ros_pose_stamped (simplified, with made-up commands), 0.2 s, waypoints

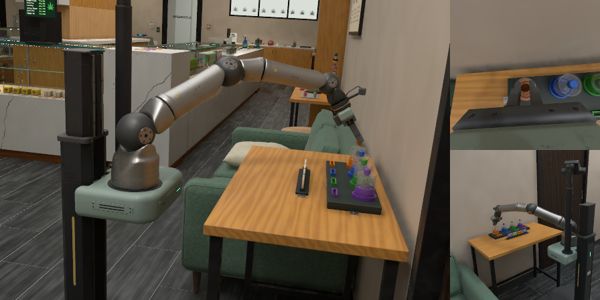R 711 413 133, 57 2 -82, 3 -100 0, 17. Base. Camera 588 -1315 488, -20 95 -25, 97 22 6
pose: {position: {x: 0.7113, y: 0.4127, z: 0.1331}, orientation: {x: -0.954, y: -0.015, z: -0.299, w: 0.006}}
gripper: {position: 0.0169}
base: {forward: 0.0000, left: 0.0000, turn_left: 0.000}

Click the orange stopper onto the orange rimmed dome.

pose: {position: {x: 0.7127, y: 0.4127, z: 0.1241}, orientation: {x: -0.954, y: -0.015, z: -0.299, w: 0.006}}
gripper: {position: 0.0083}
